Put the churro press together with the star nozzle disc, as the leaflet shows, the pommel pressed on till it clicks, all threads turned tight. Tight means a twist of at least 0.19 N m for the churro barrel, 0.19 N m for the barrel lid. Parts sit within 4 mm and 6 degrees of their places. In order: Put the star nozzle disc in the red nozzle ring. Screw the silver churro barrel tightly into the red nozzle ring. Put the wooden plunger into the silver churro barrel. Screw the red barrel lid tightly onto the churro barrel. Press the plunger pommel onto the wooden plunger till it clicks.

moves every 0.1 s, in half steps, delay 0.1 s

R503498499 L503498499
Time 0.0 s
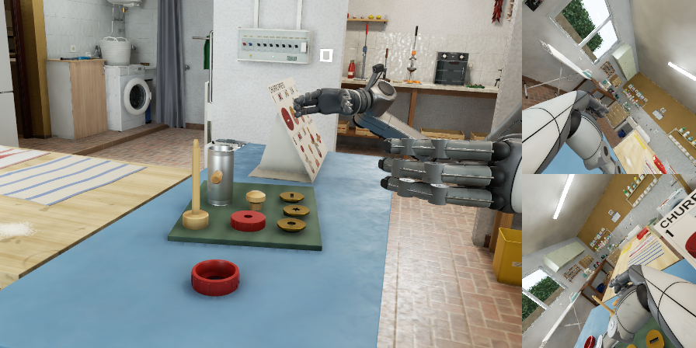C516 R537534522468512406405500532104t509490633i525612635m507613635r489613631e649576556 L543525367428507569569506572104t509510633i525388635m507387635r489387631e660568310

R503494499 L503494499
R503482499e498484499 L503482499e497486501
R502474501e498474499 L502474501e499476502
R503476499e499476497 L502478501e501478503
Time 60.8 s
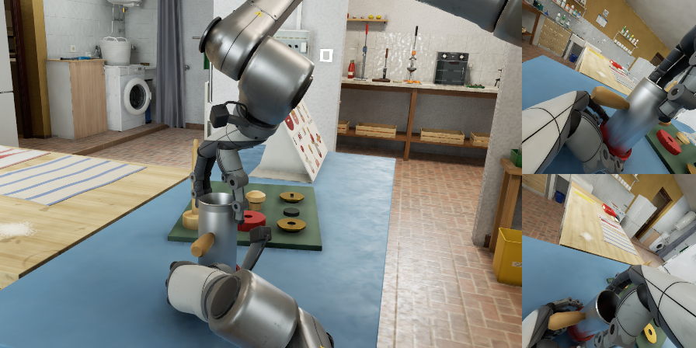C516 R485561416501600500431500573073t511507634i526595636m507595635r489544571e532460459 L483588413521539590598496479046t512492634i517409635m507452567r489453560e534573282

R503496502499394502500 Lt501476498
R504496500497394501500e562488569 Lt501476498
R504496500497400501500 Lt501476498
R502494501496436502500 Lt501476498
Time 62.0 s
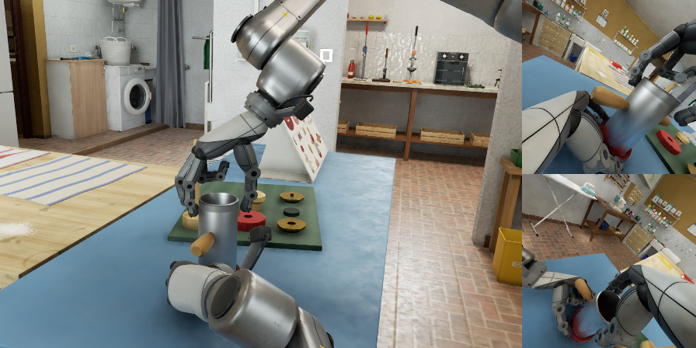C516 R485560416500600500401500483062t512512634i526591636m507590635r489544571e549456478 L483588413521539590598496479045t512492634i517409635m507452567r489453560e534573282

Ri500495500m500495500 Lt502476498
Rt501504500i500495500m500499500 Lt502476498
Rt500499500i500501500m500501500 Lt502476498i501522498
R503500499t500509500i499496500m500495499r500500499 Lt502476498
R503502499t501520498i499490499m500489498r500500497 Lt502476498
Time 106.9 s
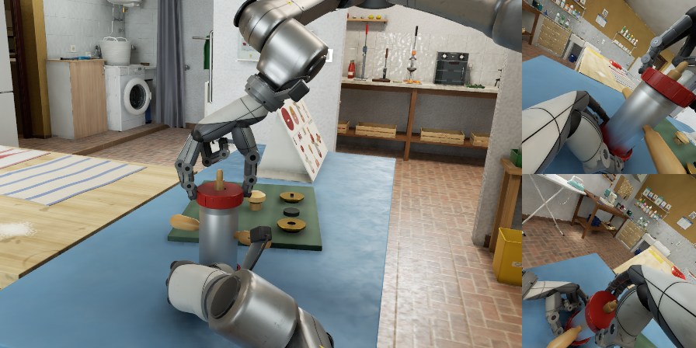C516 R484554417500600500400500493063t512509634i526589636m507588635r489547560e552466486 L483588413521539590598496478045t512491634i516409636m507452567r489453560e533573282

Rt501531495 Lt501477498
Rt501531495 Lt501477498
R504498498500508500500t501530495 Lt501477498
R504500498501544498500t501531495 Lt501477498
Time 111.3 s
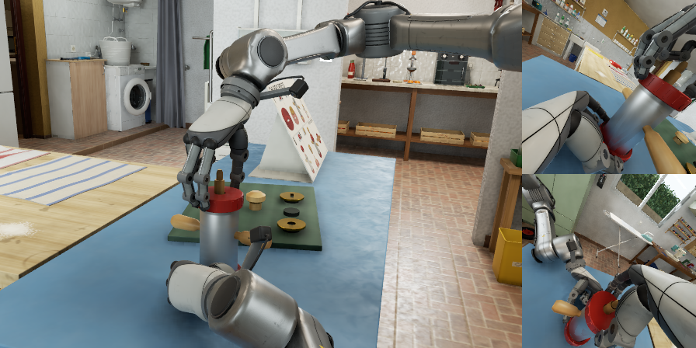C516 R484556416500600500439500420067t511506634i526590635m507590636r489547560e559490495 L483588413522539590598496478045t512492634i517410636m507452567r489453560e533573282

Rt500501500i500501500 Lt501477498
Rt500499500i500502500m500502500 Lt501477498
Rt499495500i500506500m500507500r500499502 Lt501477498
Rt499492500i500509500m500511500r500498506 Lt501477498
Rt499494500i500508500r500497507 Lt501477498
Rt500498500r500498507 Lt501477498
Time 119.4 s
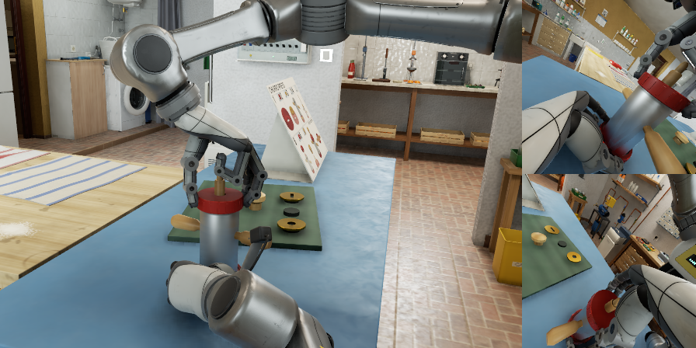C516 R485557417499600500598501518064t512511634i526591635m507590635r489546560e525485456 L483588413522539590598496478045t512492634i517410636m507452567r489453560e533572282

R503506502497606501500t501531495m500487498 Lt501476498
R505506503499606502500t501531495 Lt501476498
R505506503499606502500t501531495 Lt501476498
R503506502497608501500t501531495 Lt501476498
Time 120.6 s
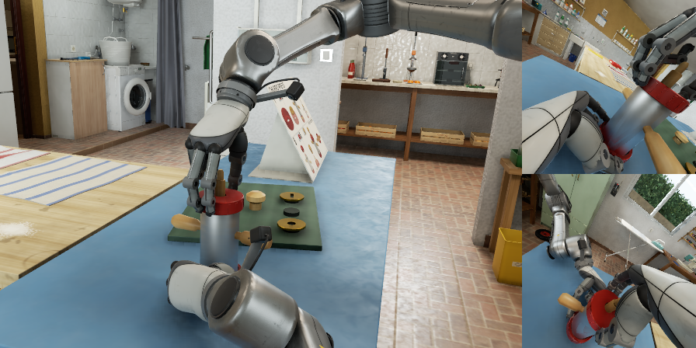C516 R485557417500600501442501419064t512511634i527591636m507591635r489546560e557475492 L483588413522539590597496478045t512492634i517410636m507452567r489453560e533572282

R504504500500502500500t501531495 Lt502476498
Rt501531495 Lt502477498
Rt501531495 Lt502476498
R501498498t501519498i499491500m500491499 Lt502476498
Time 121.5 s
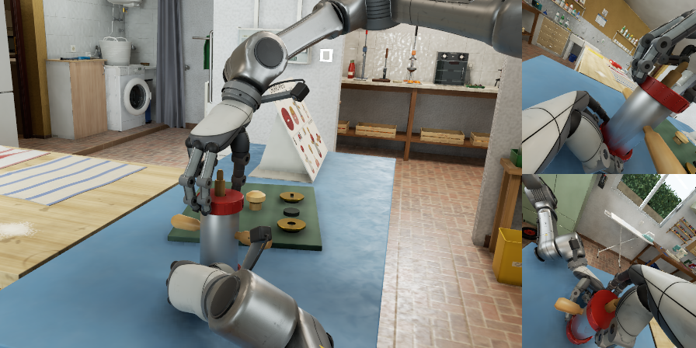C516 R485557417500600500440500420068t512509634i527593636m507593636r489546560e557475492 L483588413522539590597496478045t512492634i517410636m507452567r489453560e533572282

Rt499496500i500504500m500504500 Lt502476498
Rt499493500i499507500m500508500r500498504 Lt502476498
Rt499492500i499509500m500510500r500497507 Lt502476498
Ri499505500m500505500r500498508 Lt502476498
Rt500498500i500501500r500499506 Lt502476498
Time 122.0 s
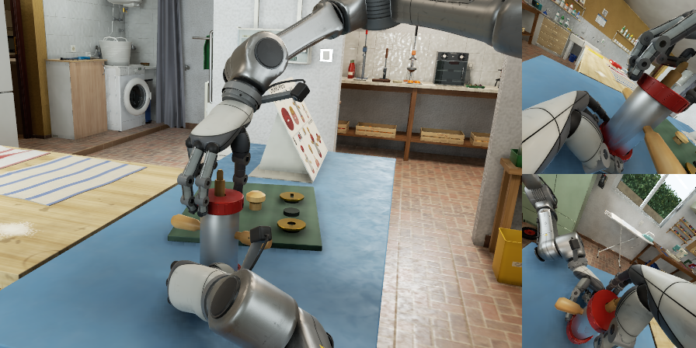C516 R485557417500600500440500420084t511502634i526602636m507602636r489544565e557475492 L483588413522539590598496478045t512492634i517410636m507452567r489453560e533572282

Rr500500504 Lt502476498
R504500498500484500500r500500503 Lt502476498
R504502498502444501500 Lt502476498
R504504498502410501500 Lt502476498
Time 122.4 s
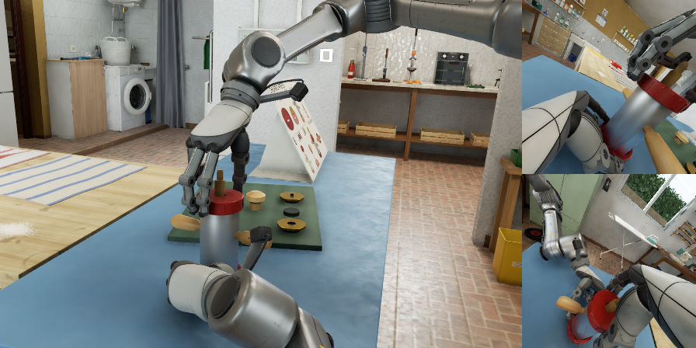C516 R485557417500600501456501410085t510501634i526601636m507602636r489543571e556480492 L483588413522539590598496478045t512492634i517410636m507452567r489453560e533572282

R501502498500396500500 Lt502476498
R500498496499394497500 Lt502476498
R501496494501394498500 Lt502476498
R503498495501394498500 Lt502476498
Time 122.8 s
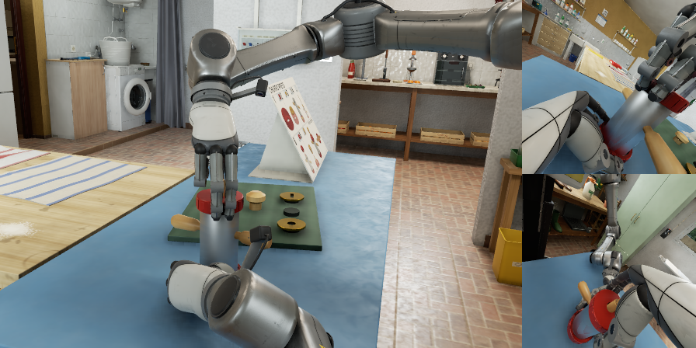C516 R485558417499600500532500405085t510501634i526601636m507602636r489544571e545491484 L483588413522539590598496478045t512492634i517410636m507452567r489453560e533572282

R502498497503396499500 Lt502476498
R502498497503396499500 Lt502476498
R502496497503394499500 Lt502476498
R502496497503394499500 Lt502476498
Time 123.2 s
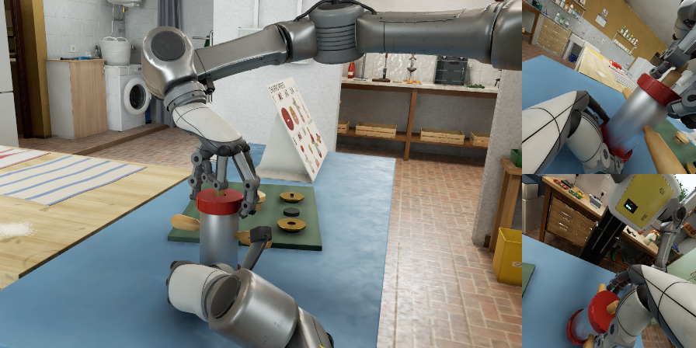C516 R485558417499600498590500456085t510501634i526601636m507602636r489544571e532492468 L483588413522539590598496478045t512492634i517410636m507452567r489453560e533572282

R502496497504394500500e455468423 Lt502476498
R502496497504394500500e461444424 Lt502476498
R501496498504394500500e471428430 Lt502476498
R501496498504394500500 Lt502476498
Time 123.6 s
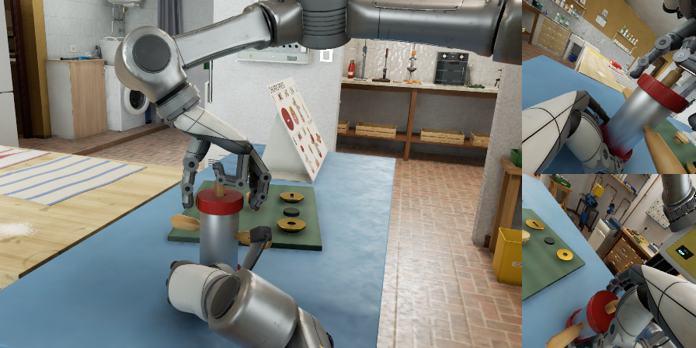C516 R485558417500600498595501532085t510501634i526601636m507602636r489544571e525481454 L483588413522539590598496478045t512492634i517410636m507452567r489453560e534572282

R503496499503394502500 Lt502476498
R502496501502394501500 Lt502476498
R502496501502394501500 Lt502476498
R500496500503394502500e512452500 Lt502476498
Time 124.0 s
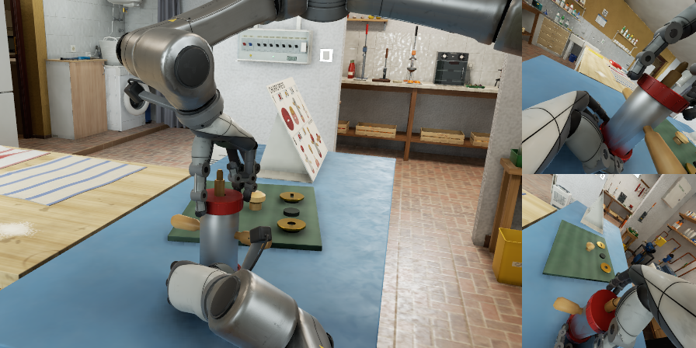C516 R485558417500600498552501585085t510501634i526601636m507602636r489544571e524474451 L483588413522539590598496478045t512492634i517410636m507452567r489453560e534572282

R501496498503396502500 Lt502476498
R503496499502396501500 Lt502476498
R502496501500394500500e530472543 Lt502476498
R502496501500394500500 Lt502476498
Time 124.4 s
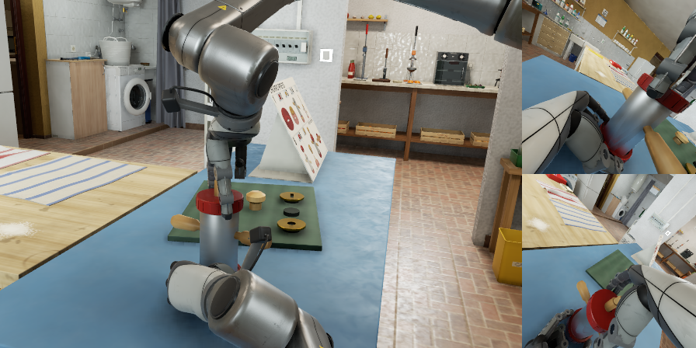C516 R485558417501600499467501594085t510501634i526601636m507602636r489544571e530463457 L483588413522539590598496478045t512492634i517410636m507452567r489453560e533572282

R503496499499394502500 Lt502476498
R503496499499396502500 Lt502476498
R503496499499396502500 Lt502476498
R503496499499396502500 Lt502476498
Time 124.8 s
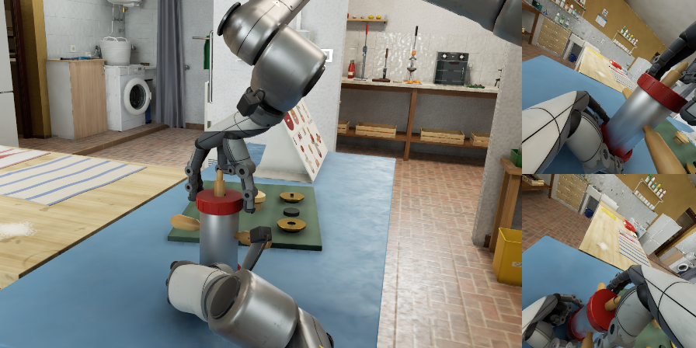C516 R485557417502600501414501551085t510501634i526601636m507602636r489544571e538459467 L483588413522539590598496478045t512492634i517410636m507452567r489453560e533572282

R503498499497396501500e562494564 Lt502476498
R502498501497410501500 Lt502476498
R500494500496450502500 Lt502476498
Lt502476498
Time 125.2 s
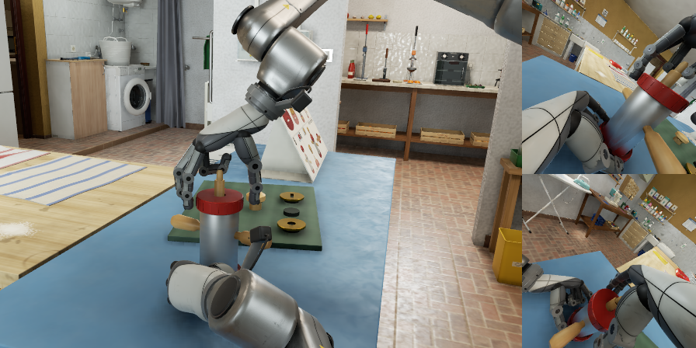C516 R485557417501600501401501483085t510501634i526601636m507602636r489544571e551457480 L483588413522539590598496478045t512492634i517410636m507452567r489453560e533572282

Lt502476498
Lt502476498
Rt500502500i500499500m500498500 Lt502476498
Rt501505500i500496500m500495500 Lt502476498
Lt502476498
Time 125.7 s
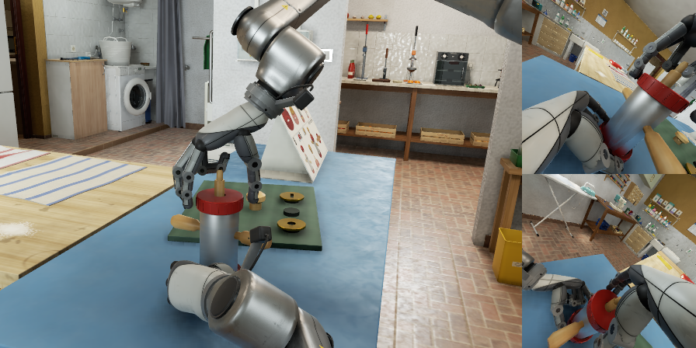C516 R485557417501600500401501483083t511501634i526601636m507601636r489544571e551458481 L483588413522539590598496478045t512492634i517410636m507452567r489453560e533573282

Rt501505500i500496500m500495500 Lt502476498
Rt501505500i500496500m500495500 Lt502476498
Rt501505500m500495500 Lt502476498
Rt501504500i500496500m500495500 Lt502476498
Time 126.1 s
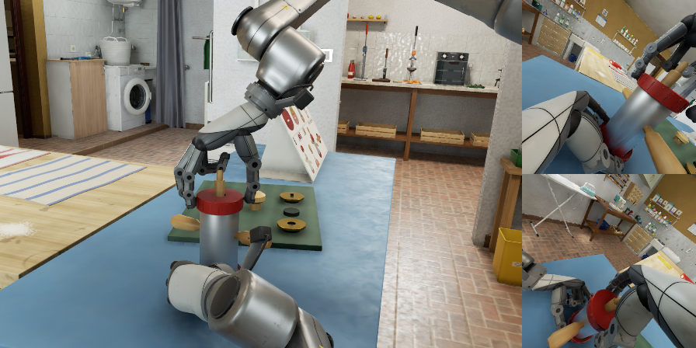C516 R485557417501600500401501483071t512508634i526595636m507594636r489544571e551458481 L483588413522539590598496478045t512492634i517410636m507452567r489453560e533573282

Rt501504500i500496500m500500499 Lt502476498
Rt500499500 Lt502476498
R503500499t500508500i499497500m500495499r500500499 Lt502476498
R503502499t501520498i499492500m500489499r500500497 Lt502476498
Rt502530495i499486499m499485498 Lt502476498
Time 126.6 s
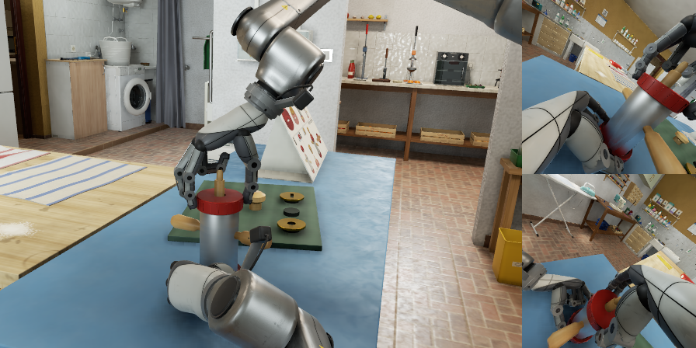C516 R485557417501600500401501483066t512511634i526594636m507593635r489544571e551458481 L483588413522539590598496478045t512492634i517410636m507452567r489453560e533573282

Rt502529495r500500497 Lt502476498
R502502497t502530495i499484499m500484497r500500497 Lt502476498
Rt502529495r500500497 Lt502476498
Rt502529495r500500497 Lt502476498
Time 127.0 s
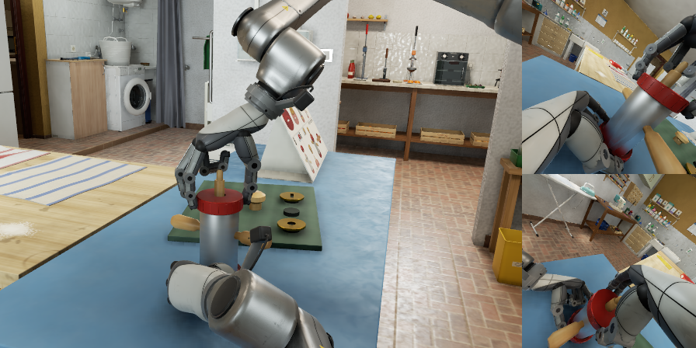C516 R485557417500600500401500483064t512512634i526593635m507592635r489544566e551458481 L483588413522539590598496478045t512492634i516410636m507452567r489453560e533572282

R504502498500516500500t502530495r500501497 Lt502476498
R504502498501556498500t502530495r500501497 Lt502476498
R502502497501590498500t502529495r500501497 Lt502476498
R500502496502604501500t502529495 Lt503476498
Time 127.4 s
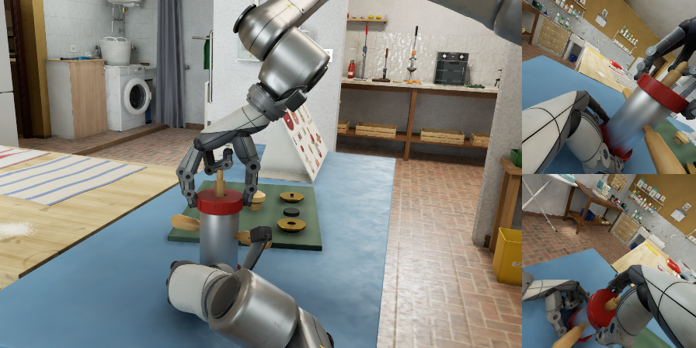C516 R485557417501600500401501510064t512513634i527593635m508592635r489545563e549459479 L483588413521539590598496478045t512492634i516410636m507452567r489453560e533573282

R501504498502606501500t502530495r500501498 Lt503476498
R501504498503608499500t502530495i498485499 Lt503476498
R501502498503608499500t502530495r500502499 Lt502476498
R501504498503606499500t502530495m499485498 Lt502476498
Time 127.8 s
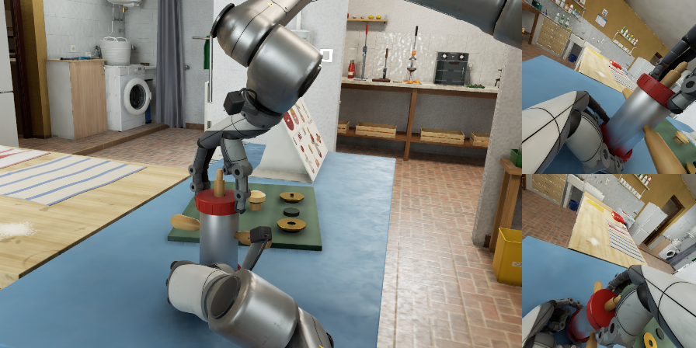C516 R485557417500600499437501578064t512512634i527592636m508592635r489546561e536463466 L483588413522539590598496478045t512492634i516410636m507452567r489453560e533573282

R502504501501606498500t502530495 Lt502476498
R502504501501606498500t502530495 Lt503476498
R502504501501606498500t502530495 Lt503476497
R502504501501606498500t502530495 Lt503476497
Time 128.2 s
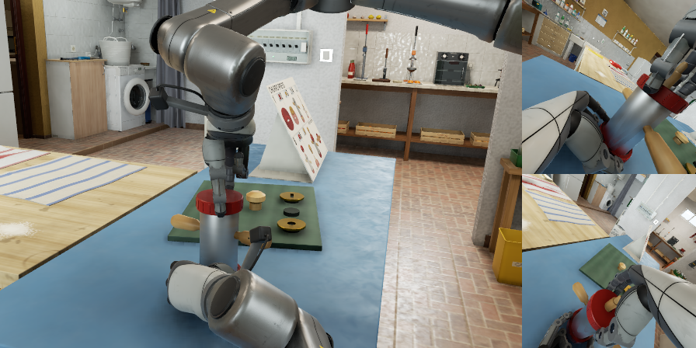C516 R485558416500600499511501599064t512512634i526592635m507591635r489547560e527470455 L483588413522539590598496478045t512492634i517410636m507452567r489453560e533573282

R503506502501606498500t502530495 Lt503476498
R503504502500606500500t502530495 Lt503477498
R503504502500606500500t502531495 Lt503477498
R505506503500608500500t502531495 Lt503476498
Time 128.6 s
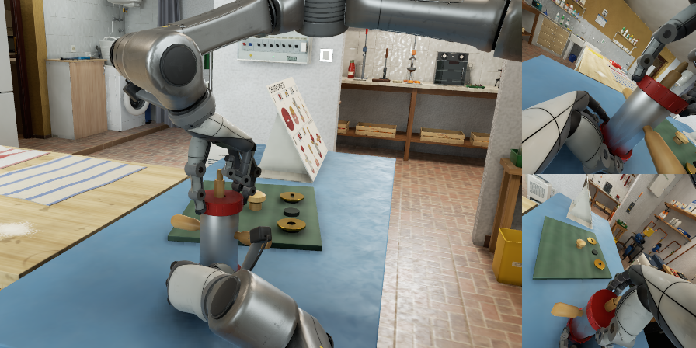C516 R485558416500600500584501554064t512512634i526592635m507591635r489547560e524483453 L483588413522539590598496478045t512492634i517410636m507452567r489453560e533573282

R505506503500608500500t502531495 Lt503476498
R505506503498606499500t502531495 Lt503477498
R505506503498606499500t502531495 Lt503476498
R505506503498606499500t502531495i498487499 Lt503476498
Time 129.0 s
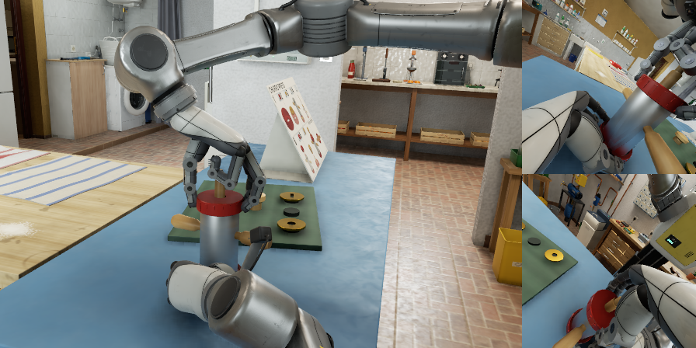C516 R485558417499600500598501478064t512511634i526591635m507591635r489547560e528490462 L483588413522539590598496478045t512492634i517410636m507452567r489453560e533573282

R505504503497606501500t502531495 Lt503477498
R505504503497606501500t502531495
R506506501498608499500t502531495 Lt503476498
R504504500498608499500t502531494
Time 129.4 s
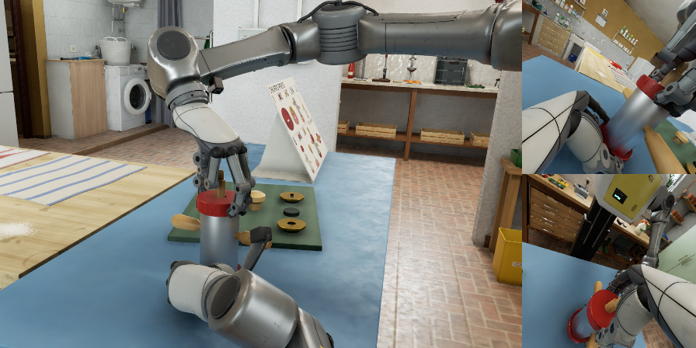C516 R485558417499600501553501415064t512511634i525591635m507591635r489547560e540493479 L483588413522539590598496478045t512492634i517410636m507452567r489453560e533573282

R504504500499606502500t501531495
R504504500499606502500t501531495
R504504500497606501500t501532494
R504504500499606502500t501532494
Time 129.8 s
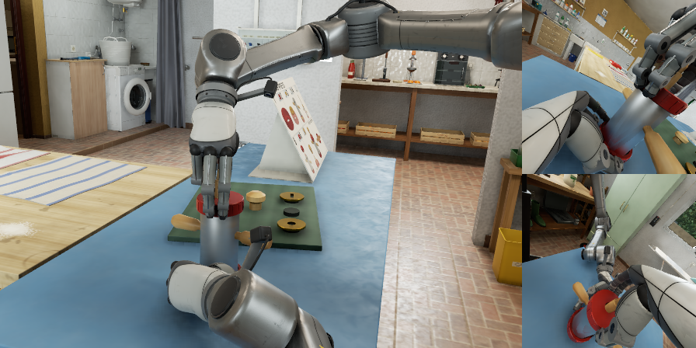C516 R485558417500600502477502403064t512511634i525592635m507591635r489547560e553488491 L483588413522539590597496478045t512492634i517410636m507452567r489453560e533572282

R505502499499590502500t501531494
R505502499497550501500t501531494i499486499
R504502498t501530494
Rt501530494
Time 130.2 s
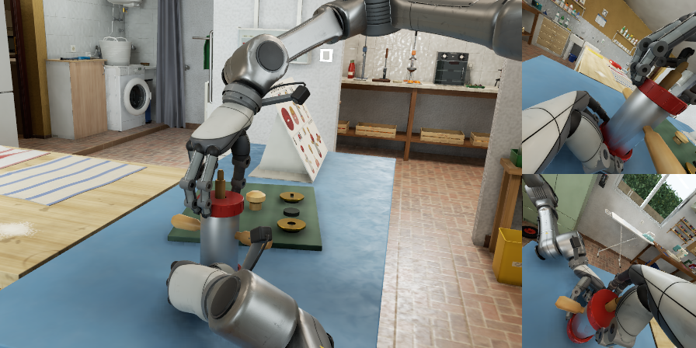C516 R485558417500600500440500420064t512512634i526592635m507591635r489547560e557478493 L483588413522539590597496478045t512492634i517410636m507452567r489453560e533572282

Rt501530495
R501498498t500519498i499491500m500491499
Rt500503500i500498500m500498500
Rt500499500i500501500m500501500
hold
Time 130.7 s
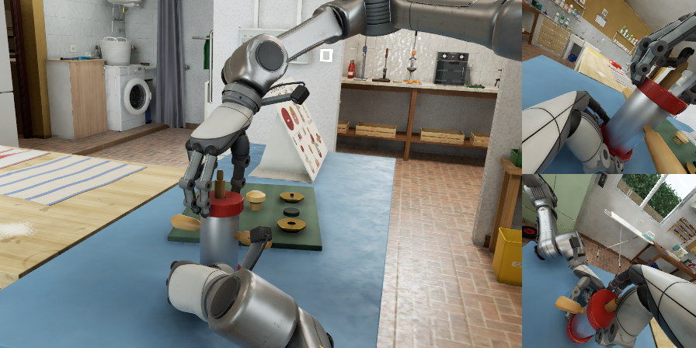C516 R485558417500600500440501420066t512511634i526593635m507592635r489547560e557478493 L483588413522539590598496478045t512492634i517410636m507452567r489453560e533572282

Rt500499500i500501500m500501500
Ri500501500m500501500
Rt499497500i500504500m500504500
Rt499492500i500507500m500508500r500498504
Rt499491500i500509500m500509500r500499505
Rt499494500i500505500m500505500r500499506
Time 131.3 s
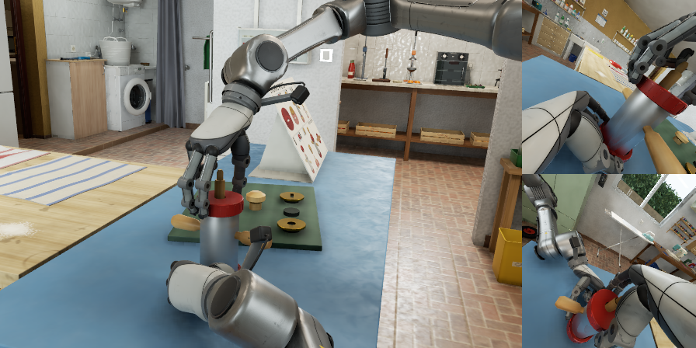C516 R485558417500600501440501420082t511503634i526601635m507601635r489545563e557478493 L483588413522539590598496478045t512492634i517410636m507452567r489453560e533572282

Ri500501500m500501500r500499506
Ri500498500m500499500r500499505
R504498498500484500500r500498504
R504500498502444501500e487568499
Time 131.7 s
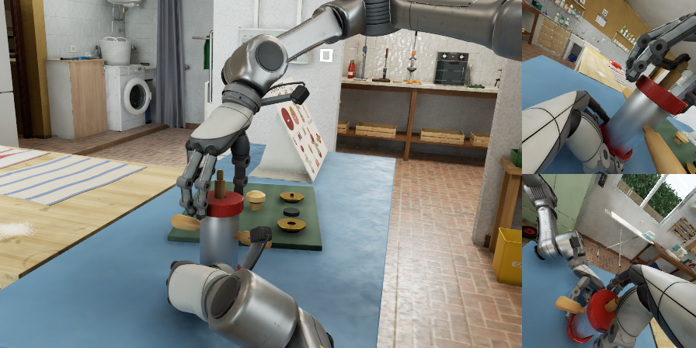C516 R485558417500600501441501419085t510500634i526602635m507602635r489545569e557478493 L483588413522539590598496478045t512492634i517410636m507452567r489453560e533572282

R504502498500410500500
R501502498498396499500
R500500496500394500500
R501498494500394500500
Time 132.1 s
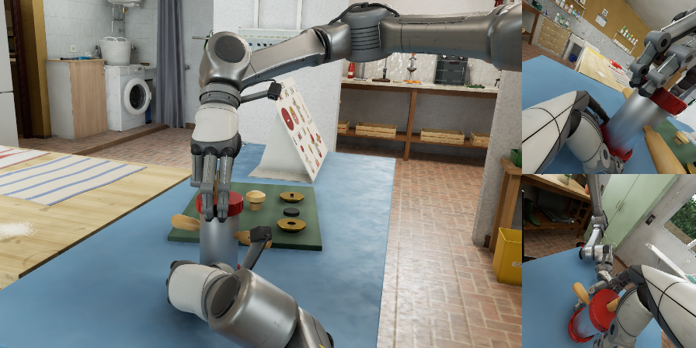C516 R485559417499600500512500401085t510500634i526601635m507602635r489543571e549494488 L483588413522539590598496478045t512492634i517410636m507452567r489453560e533572282

R503496495501394498500
R502496497503394499500
R500496496503394499500
R500496496503394499500
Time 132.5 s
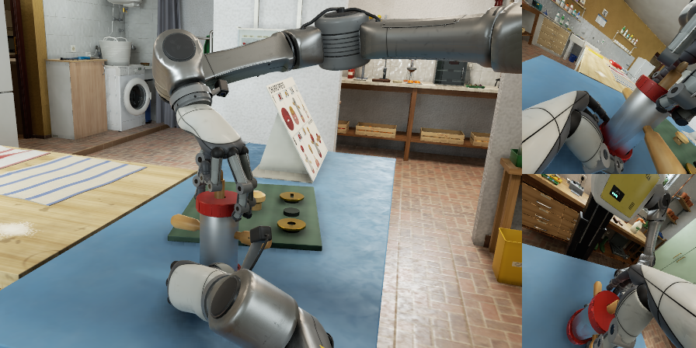C516 R485558417499600498579500439085t510500634i526601635m507602635r489543571e535495472 L483588413521539590598496478045t512492634i517410636m507452567r489453560e533573282

R502498497504394500500
R502496497504394500500e452452419 Le495498501
R502496497504394500500e459424420
R501494498504394500500e471422430
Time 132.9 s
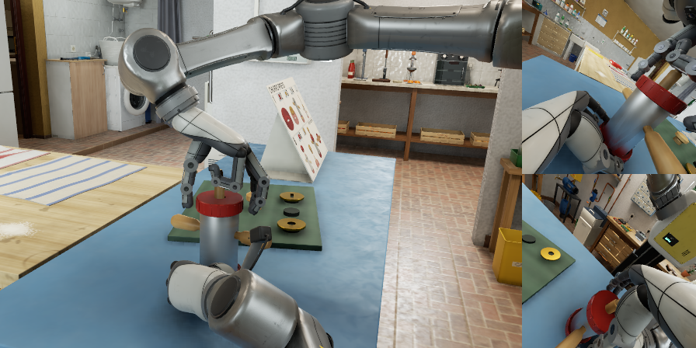C516 R485558417499600498599501513085t510500634i526601635m507602635r489543571e526486458 L483588413522539590598496478045t512492634i517410636m507452567r489453560e533572282

R501494498504394500500e482430441
R502496501504394500500e491438456
R502496501503396502500
R503496499502396501500
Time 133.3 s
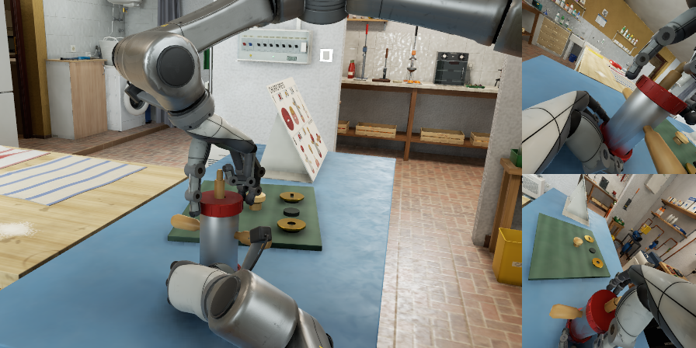C516 R485558417500600498560501580085t510500634i526601635m507602635r489543571e524472450 L483588413522539590598496478045t512492634i517410636m507452567r489453560e533573282

R502496501502394501500
R502496501502394501500
R503496499502394501500
R501496498502394501500
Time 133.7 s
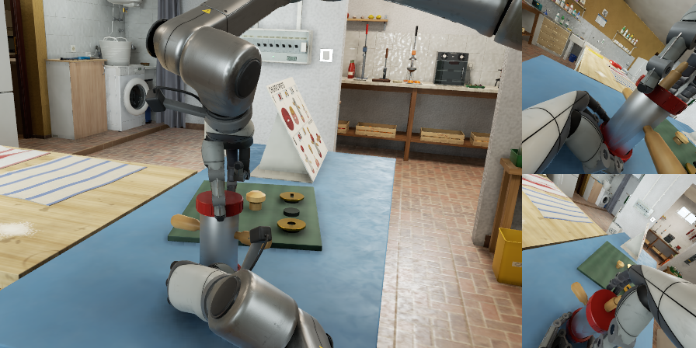C516 R485558417501600499486501599085t510500634i526601635m507602635r489543571e528463453 L483588413522539590598496478045t512492634i517410636m507452567r489453560e533573282

R501494498501394503500
R503496499499396502500
R503496499499396502500
R503496499499396502500
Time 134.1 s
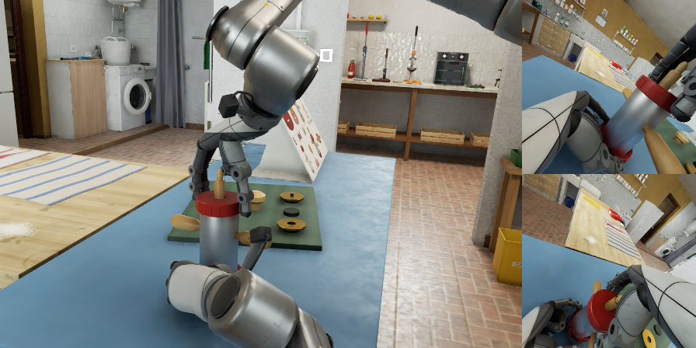C516 R485558417501600500426501567085t510500634i526601635m507602635r489543571e534458461 L483588413522539590598496478045t512492634i517410636m507452567r489453560e533573282

R503496499499394502500
R503498499499394502500e559494565
R502496501497412501500
R502496501497452501500
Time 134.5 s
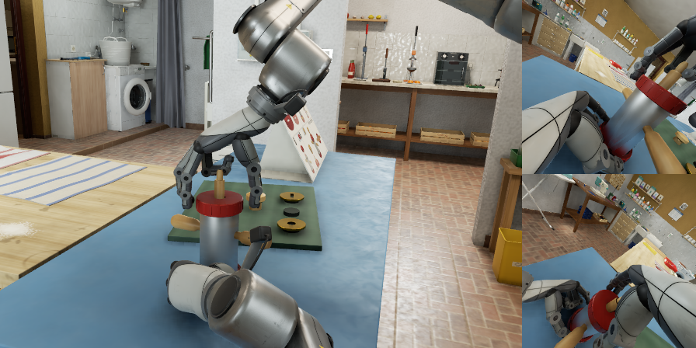C516 R486558417501600502401501489085t510500634i526601635m507602635r489543571e549455478 L483588413521539590598496478045t512492634i517410636m507452567r489453560e533572282

hold
hold
Rt500501500i500499500m500499500
Rt501505500i500495500m500495500
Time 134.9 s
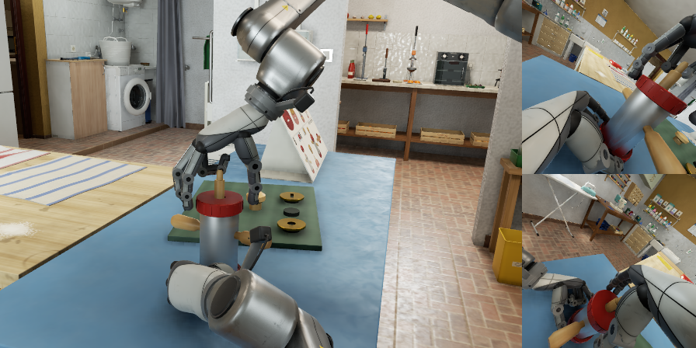C516 R485558417500600501402500483085t510500634i526601635m507602635r489543571e550455479 L483588413522539590598496478045t512492634i517410636m507452567r489453560e533572282

hold
Rt501505500i500495500m500495500
Rt501505500i500495500m500495500
Rt501505500i500495500m500495500
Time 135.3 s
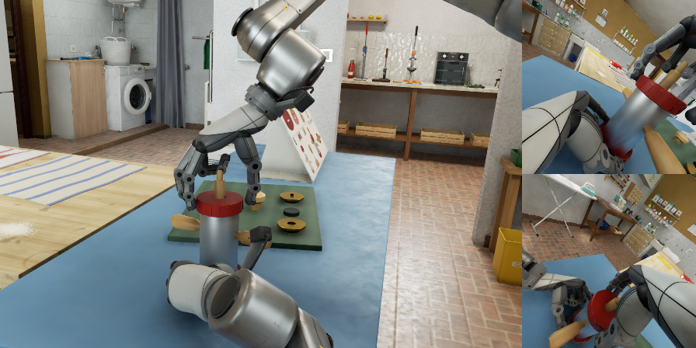C516 R485558417500600500401500483073t511506634i526595635m507595635r489543571e550456479 L483588413522539590598496478045t512492634i517410636m507452567r489453560e533572282

Rt501505500i500495500m500495500
R502498497t501505500i499500500m500501500
Rt500501500i499499500m500499500
R504500498t500509500i499495500m500495499r500500499
R503502499t501520499i499489500m500489499r500500497
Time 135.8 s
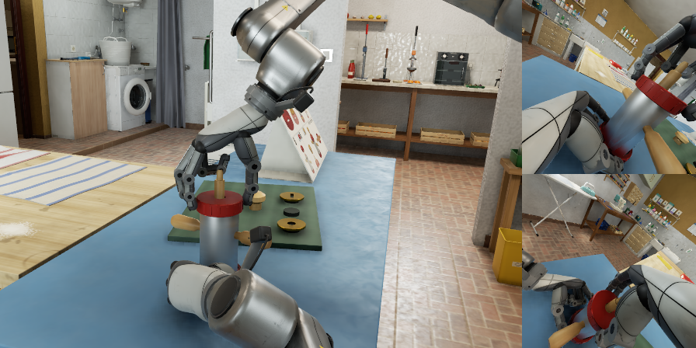C516 R485558417500600500401500483068t512510634i525594635m507594635r489543571e550456479 L483588413522539590598496478045t512492634i517410636m507452567r489453560e533572282

R503504499t502530495i499484499m500484497
R501506498t502529496r500500497
Rt502530495i499483499m500484497r500500497
Rt502529495r500500497
Rt502530495m500485498r500500497
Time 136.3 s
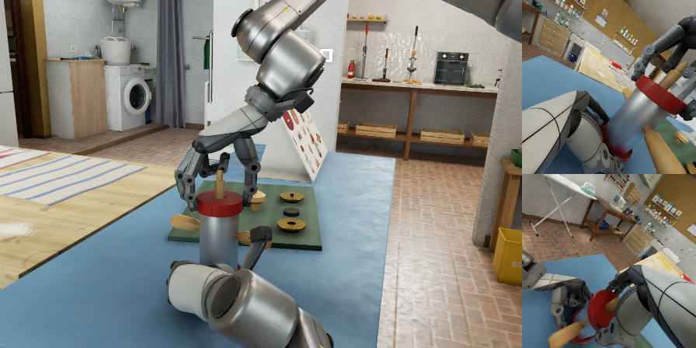C516 R485558417500600500401500483064t512512634i526592635m507592635r489543566e550456479 L483588413521539590598496478045t512492634i517410636m507452567r489453560e533572282

R504504498500502500500t501530495r500501497
R504506498500532500500t501530495i498485499r500501497
R504506498500568500500t501530495
R502504497500590500500t501530495r500501498
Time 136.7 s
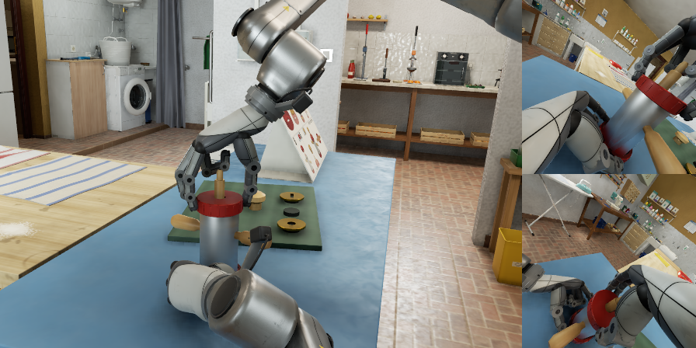C516 R485558417500600500400500492064t512512634i526592635m507592635r489544563e549457478 L483588413521539590598496478045t512492634i517410636m507452567r489453560e533572282

R502504497500594500500t501529495i498484499
R501504498503596499500t501529495r500501499
R501502498503596499500t501529495r500502499
R501502498503596499500t501530495
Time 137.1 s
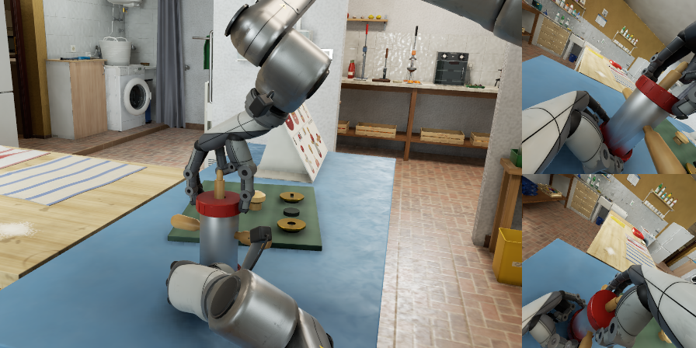C516 R485558417500600499423501564064t512512634i526592635m507592635r489545561e535461465 L483588413522539590598496478045t512492634i517410636m507452567r489453560e533572282

R503504499501592498500t501530495
R503504499501564498500t501530495
Rt501530495
Rt501530495
